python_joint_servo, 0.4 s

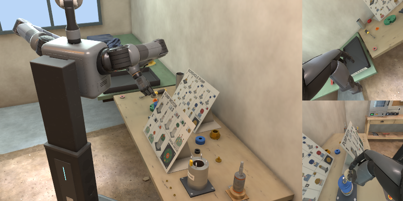R joints 81 33 -103 73 -96 101 41, 501 -186 992, 38 -45 -81, -86 -51 -12, 2, tips 17 34 123, 25 61 124, 6 45 64, -14 43 56. L joints 76 91 -103 103 89 -18 -6, 599 404 1054, 12 14 -98, -83 55 -2, 49, tips 16 -1 124, 28 -91 125, 6 -44 75, -13 -41 66. Torso joints 816. Base. Camera -1019 -917 1857, 79 39 -48, 43 -90 -2
right.servo_j([1.411, 0.579, -1.803, 1.280, -1.678, 1.755, 0.707])
right.gripper.move(0.002)
right.move_thumb(0.017, 0.034, 0.123)
right.move_index(0.025, 0.061, 0.124)
right.move_middle(0.006, 0.045, 0.064)
right.move_ring(-0.014, 0.043, 0.056)
left.servo_j([1.330, 1.584, -1.806, 1.805, 1.547, -0.310, -0.109])
left.gripper.move(0.049)
left.move_thumb(0.016, -0.001, 0.124)
left.move_index(0.028, -0.091, 0.125)
left.move_middle(0.006, -0.044, 0.075)
left.move_ring(-0.013, -0.041, 0.066)
torso.move(0.816)
base.move(0.000, 0.000, 0.000)

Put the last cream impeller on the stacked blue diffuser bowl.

right.servo_j([1.388, 0.542, -1.801, 1.243, -1.677, 1.746, 0.724])
right.gripper.move(0.000)
right.move_thumb(0.020, 0.045, 0.120)
right.move_index(0.024, 0.050, 0.121)
right.move_ring(-0.013, 0.043, 0.056)
left.servo_j([1.340, 1.581, -1.810, 1.768, 1.631, -0.318, -0.224])
left.gripper.move(0.050)
left.move_thumb(0.017, -0.001, 0.124)
left.move_index(0.028, -0.090, 0.125)
left.move_ring(-0.013, -0.041, 0.067)
